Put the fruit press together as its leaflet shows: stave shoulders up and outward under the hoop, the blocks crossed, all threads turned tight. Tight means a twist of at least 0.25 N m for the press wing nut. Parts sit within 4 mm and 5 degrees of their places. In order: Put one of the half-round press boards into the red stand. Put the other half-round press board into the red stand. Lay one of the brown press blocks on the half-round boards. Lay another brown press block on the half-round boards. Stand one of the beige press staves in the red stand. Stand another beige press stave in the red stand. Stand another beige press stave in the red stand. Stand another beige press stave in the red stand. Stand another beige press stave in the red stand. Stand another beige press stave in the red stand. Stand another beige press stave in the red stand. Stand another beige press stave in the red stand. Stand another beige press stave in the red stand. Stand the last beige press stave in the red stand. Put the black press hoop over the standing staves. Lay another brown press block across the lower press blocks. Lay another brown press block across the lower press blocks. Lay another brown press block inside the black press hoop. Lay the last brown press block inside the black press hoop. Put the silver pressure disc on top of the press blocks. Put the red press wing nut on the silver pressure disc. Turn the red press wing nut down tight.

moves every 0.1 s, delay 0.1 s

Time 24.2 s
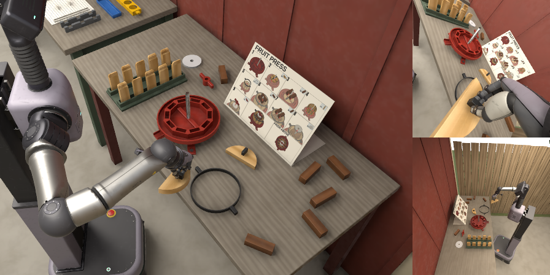C551 R480754424492599488556514581007t511528604i518547606m505548605r491536547e415712361

R514489541500523500500
R513493542500523499500e529481522
R512496543500523499500
R510498544501523499500
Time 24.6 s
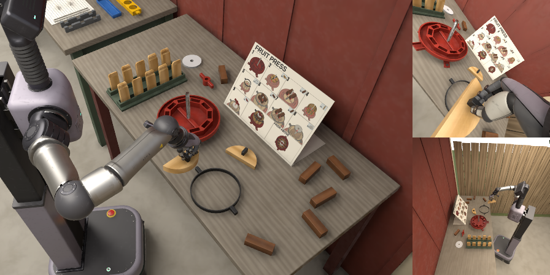C551 R485750438489599491577515563007t511528604i518547606m505548605r491536547e425704368

R508500545501524500500
R507502544501524500500t504518494m500493497
R505505544500524500500e529484539
R503507544500523499500
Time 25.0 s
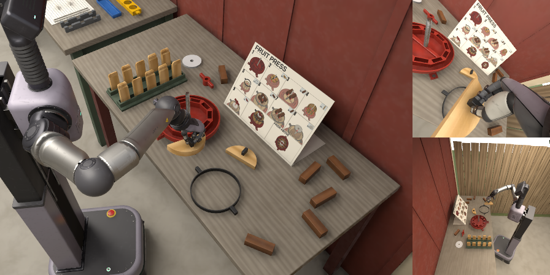C551 R489751455486599495592515535007t511528604i518547606m505548605r491536547e438695383

R500508544500523499500
R498509544500523499500
R496511543500523500500
R494512543500523500500e519496550
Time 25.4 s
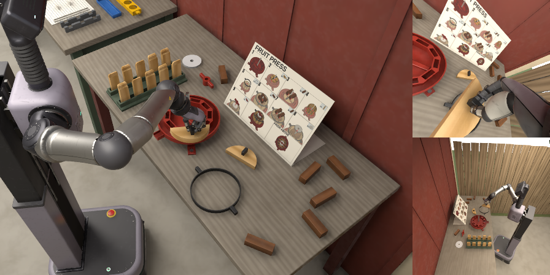C551 R489755470486599498599514508007t511528605i518547606m505548605r491536547e447691399

R492513542501523500500e517500551
R491513542501523499500e514502552
R489515541500523499500e511504553
R487515540500523499500e508507553
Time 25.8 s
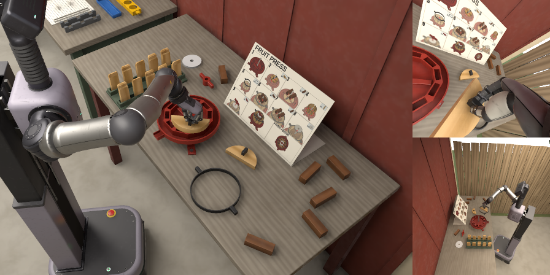C551 R486760485486599503597514481007t511528605i518547606m505548605r491536547e452691417

R486517539500523500500
R485518538500523500500
R484519537500523500500
R484520536500523499500
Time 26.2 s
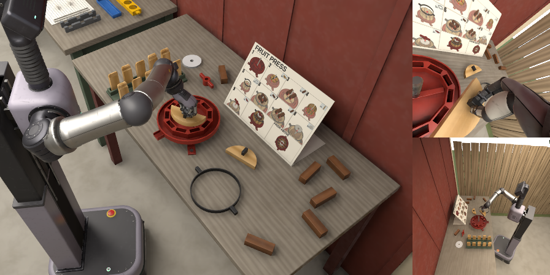C551 R482766497487599506589514458007t511528605i518547606m505548605r491536547e453694431

R483522534500523499500e496522547
R483524533501523500500
R484527530501523500500
R486528526500521500500
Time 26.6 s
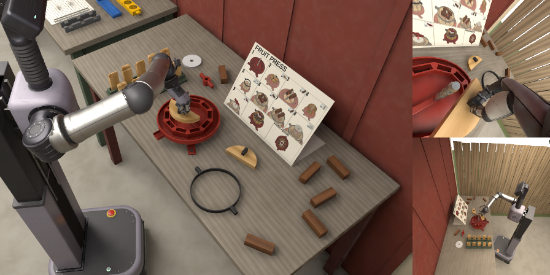C551 R477774509489599510574514434007t511528605i518547606m505548605r491536547e452701448

R489526518500517500500
R493522510500511499500
R497514503500506499500
hold
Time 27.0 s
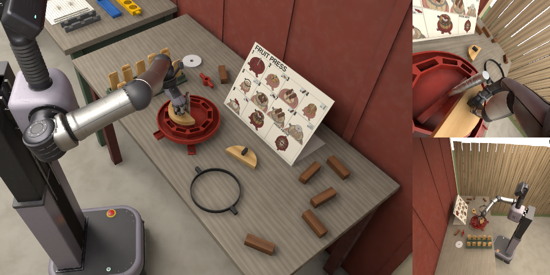C551 R474783515492599511560514421007t511528605i518547606m505548605r491536547e449709459

hold
hold
R500501501499502498500
R502503501497504496500
R502505502496505494500
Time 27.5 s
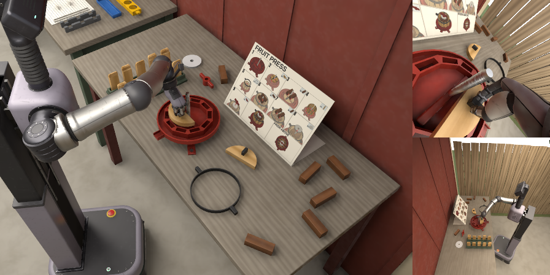C551 R474784515493599511559513420007t511528605i518547606m505548605r491536547e448710461

R502506502496505493500
R500508502497504495500
R499511500e498511504
R499512499
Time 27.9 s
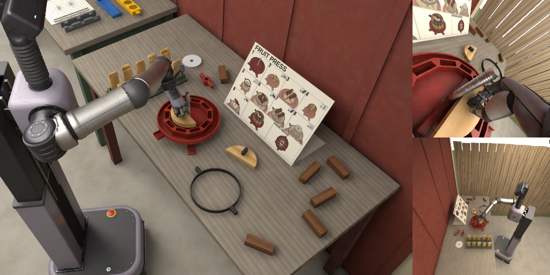C551 R475787516500600506554505416007t511528605i518547606m505548605r491536547e446714465

R498513499
R499511499
R499510500e501512501
R500507500e502512498
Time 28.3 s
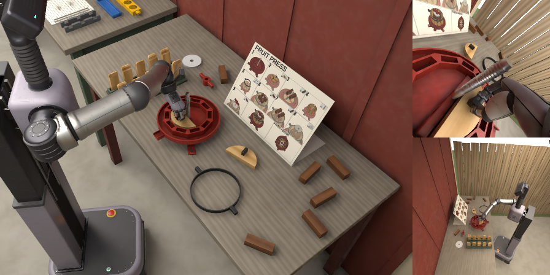C551 R475791516501600506554505416007t511528605i518547606m505548605r491536547e446716466

R500505500e502510497
hold
R499501500
hold
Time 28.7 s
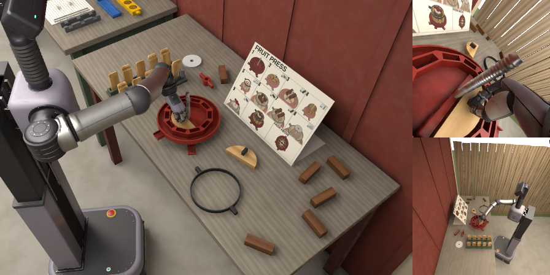C551 R475793516501600506554505416007t511528605i518547606m505548605r491536547e446720465

hold
Rt502509497i500493497m500496498
Rt501500500i500499500m500499500
Rt500499500i500502500m500502500
Rt500498500i499503500m500503500
Rt500497500i500504500m500504500
Rt500494500i499509500m500507500r500499502
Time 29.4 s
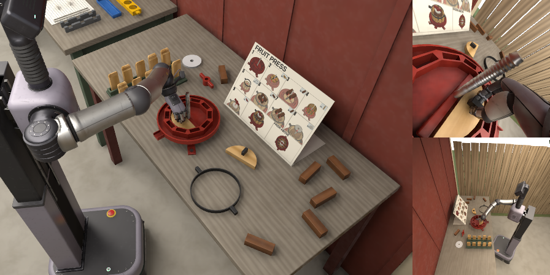C551 R475793516501600506554505416011t511526605i518549606m505550606r491536547e446720465

Rt501496500i501507500r500499504
Rt501498500i502505500r500499504
Rt501501500i502501500r500499505
Rr500499504
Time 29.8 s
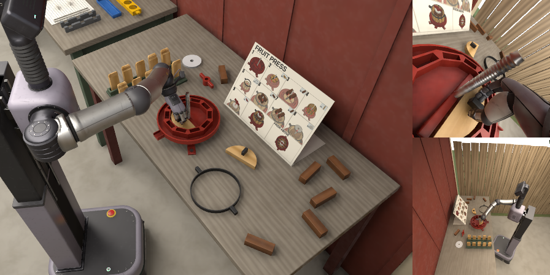C551 R475794516501600506554505416023t512521605i519557606m505557606r491535551e446720465

Rr500499504
hold
hold
hold
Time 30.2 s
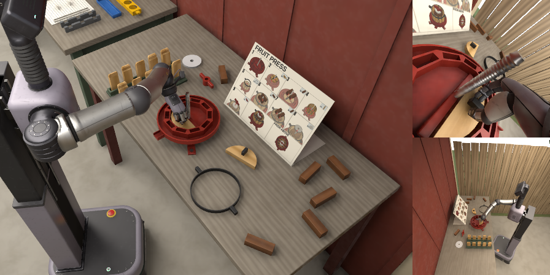C551 R475794516501600506554505416022t512522605i519557606m505557606r491534555e446720465

hold
R500500499
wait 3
R499485499
R497470497
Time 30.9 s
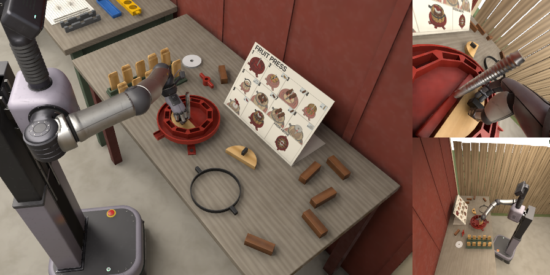C551 R475793515501600506554505416022t512522605i519557606m505557606r491534555e447719465

R489457490
R480454481e510464476
R474458474e511466469
R473465471e509471470
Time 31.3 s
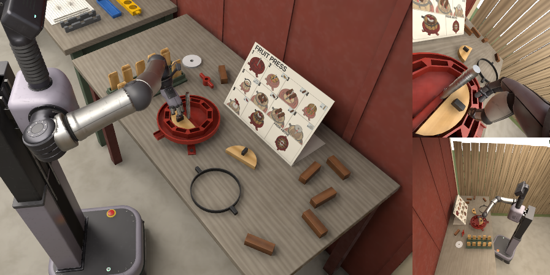C551 R471780511501600506554505416022t512522605i519557606m505557606r491534555e449710460

R476480475e507482476
R482493482
R489501491
R495501496
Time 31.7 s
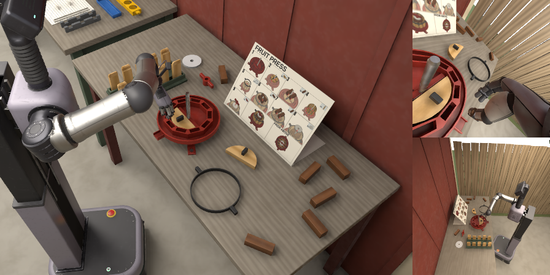C551 R463773503501600507554505416022t512522605i519557606m505557606r491534555e451703451

hold
hold
hold
B502498502
B509493506
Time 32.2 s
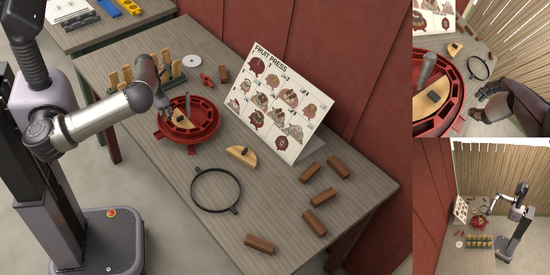C551 R463773503501600506554505416022t512522605i519557606m505557606r491534555e452702450

B520487513
B530480520
B539474526
B546469530
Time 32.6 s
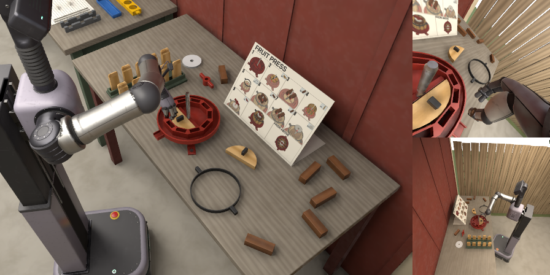C551 R468773502501600506557504418022t512522605i519557606m505557606r491534555e460702449

B550466534
R501500500 B552465535
B552465535
B551466534
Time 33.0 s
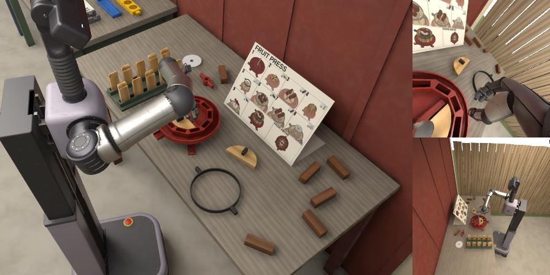C551 R488773501500600506565505424022t512522605i519557606m505557606r491534555e484702447

B546469532
B540473527
B532478521
B522485515
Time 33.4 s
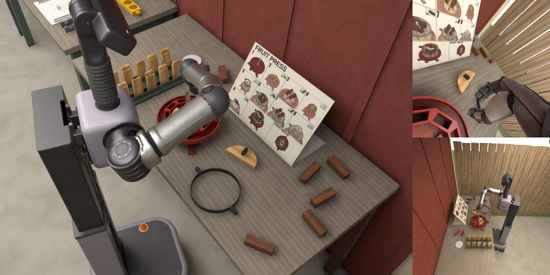C551 R508774501499600506572505431022t512522605i519557606m505557606r491534555e511702448

B511492508
hold
hold
hold
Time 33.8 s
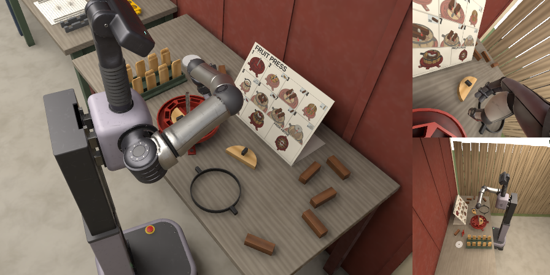C551 R512774502499600506574505432022t512522605i519557606m505557606r491534555e514702448

hold
hold
hold
hold
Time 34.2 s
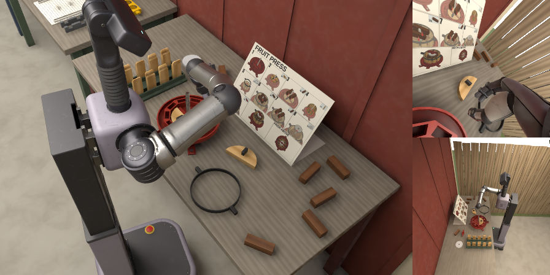C551 R511774502499600506574505432022t512522605i519557606m505557606r491534555e514702448

hold
R499493500500494500500
R500487500500488500500
R501481499500482500500
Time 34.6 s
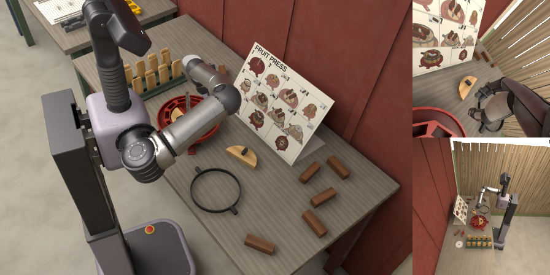C551 R511773502499600506575505434022t512522605i519557606m505557606r491534555e514702448

R501478498500479500500t500497500i500502500m500502500
R502476498499478500500e504483483
R503476498499477499500e505485481
R504477498499477499500e505486480
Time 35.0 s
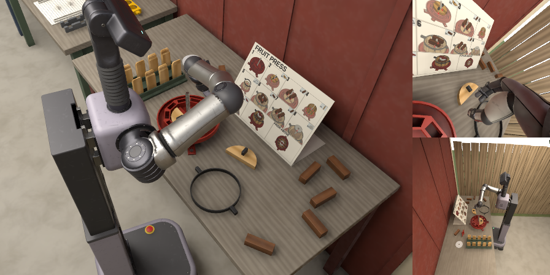C551 R512766501498600505588505453025t512520605i519558606m505558606r491534555e515696443

R504477497500477500500e505486478
R505476496500477500500e506486475
R506476496500477500500e506487474
R507477495500477499500e506489473
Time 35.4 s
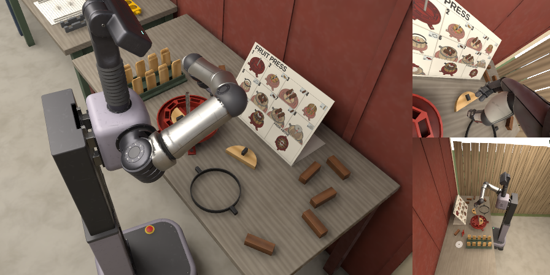C551 R513758500497600504598504479027t512519605i519559606m505559606r491534555e517691436

R507478495500477499500e505491472
R508479494500477500500e506493470
R510480493499477500500e506495469
R512481492499478500500e506497467
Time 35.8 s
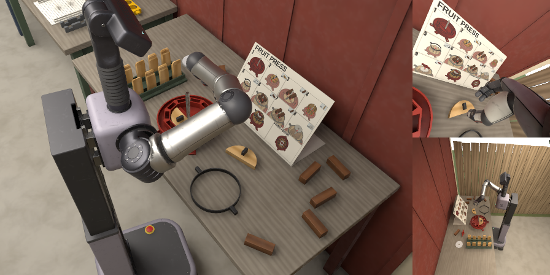C551 R516749498496600503599504511027t512519605i519559606m505559606r491534555e519687423

R513483491500478499500e506500466
R515485490500477499500e506503465
R516487489500477499500e506506465
R517493489500477500500
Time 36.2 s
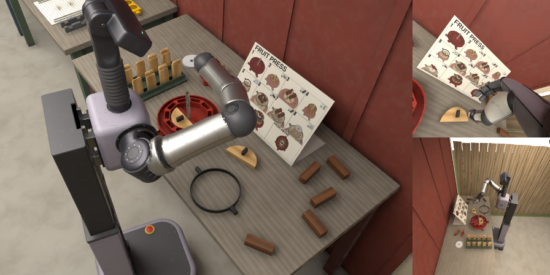C551 R522744495496600501593503538027t512519605i519559606m505559606r491534555e521688411

R518499489500477500500
R517506489500477500500
R516511489500477499500
R514514491500477499500
